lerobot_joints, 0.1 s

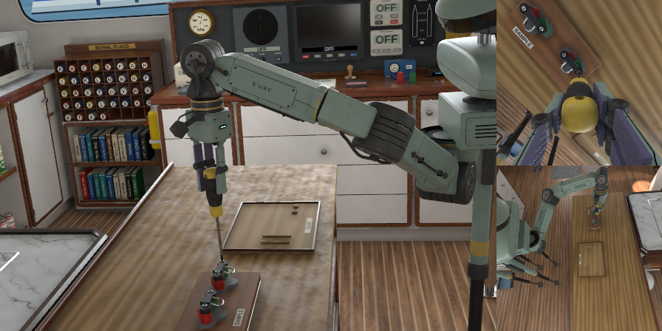R joints -61 120 77 70 65 111 -60, 730 187 244, 0 1 -100, 69 -73 -1, 31. Torso joints 619. Base. Camera 584 1419 685, 6 -95 -31, -100 -4 -7
{"j1.pos": -60.9, "j2.pos": 120.3, "j3.pos": 77.0, "j4.pos": 69.6, "j5.pos": 64.8, "j6.pos": 111.2, "j7.pos": -60.3, "grip.pos": 26, "t1.pos": 619.0, "forward.pos": 0.0, "left.pos": 0.0, "turn_left.pos": 0.0}

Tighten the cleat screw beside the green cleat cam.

{"j1.pos": -60.5, "j2.pos": 117.6, "j3.pos": 73.7, "j4.pos": 70.1, "j5.pos": 67.8, "j6.pos": 113.4, "j7.pos": -31.1, "grip.pos": 0, "t1.pos": 618.8, "forward.pos": -0.2, "left.pos": 0.0, "turn_left.pos": 0.0}
